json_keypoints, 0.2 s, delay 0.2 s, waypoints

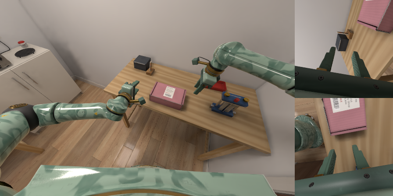R 505 -249 999, 5 15 -99, 95 -30 0, 40. L 512 76 999, 91 -28 -31, -29 10 -95, 40. Base. Head 2 53. Camera 125 3 1409, 60 2 -80, 4 -100 0
{"right": {"points": [499.2, -267.6, 1117.3, 476.3, -240.0, 998.9, 533.5, -258.3, 998.8]}, "left": {"points": [403.3, 109.8, 1036.0, 503.3, 78.7, 970.3, 520.9, 72.7, 1027.2]}, "base": [0.0, 0.0, 0.000], "head": [0.036, 0.925]}

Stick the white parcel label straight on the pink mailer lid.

{"right": {"points": [500.0, -267.3, 1117.5, 477.1, -240.2, 999.0, 534.4, -258.0, 999.0]}, "left": {"points": [404.7, 113.5, 1038.9, 504.6, 82.7, 972.9, 522.3, 76.6, 1029.6]}, "head": [0.023, 0.924]}
